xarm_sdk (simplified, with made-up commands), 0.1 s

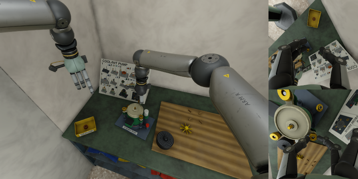R 632 -48 1026, -1 1 -100, 99 10 -1, 18, tips 0 -18 145, 23 102 129, 0 18 147, -23 102 129. L 587 251 1224, -1 0 -100, 87 49 0, 35, tips 0 27 145, 23 -26 146, 0 -26 146, -23 -103 129. Base. Head -1 45. Camera 138 -1 1622, 70 -1 -71, -2 -100 0
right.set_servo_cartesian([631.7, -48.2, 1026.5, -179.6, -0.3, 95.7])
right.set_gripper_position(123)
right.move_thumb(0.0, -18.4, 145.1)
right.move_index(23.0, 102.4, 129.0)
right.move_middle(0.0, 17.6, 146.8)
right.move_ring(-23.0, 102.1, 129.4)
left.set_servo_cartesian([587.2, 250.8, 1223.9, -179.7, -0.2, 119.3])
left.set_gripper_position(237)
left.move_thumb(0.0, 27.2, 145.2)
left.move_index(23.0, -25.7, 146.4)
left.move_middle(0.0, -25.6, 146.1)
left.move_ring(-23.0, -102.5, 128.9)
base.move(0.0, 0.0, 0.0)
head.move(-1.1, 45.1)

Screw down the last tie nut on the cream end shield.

right.set_servo_cartesian([631.6, -48.1, 1026.5, -179.6, -0.3, 74.7])
right.set_gripper_position(19)
right.move_thumb(0.0, -14.5, 144.2)
right.move_index(23.0, 102.8, 128.9)
right.move_middle(0.0, 12.2, 145.1)
right.move_ring(-23.0, 102.3, 129.1)
left.set_servo_cartesian([588.2, 250.5, 1224.8, -179.8, -0.2, 119.3])
left.move_thumb(0.0, 27.0, 145.3)
left.move_index(23.0, -26.1, 146.3)
left.move_middle(0.0, -25.8, 146.0)
left.move_ring(-23.0, -102.6, 128.8)
base.move(0.1, 0.0, 0.0)
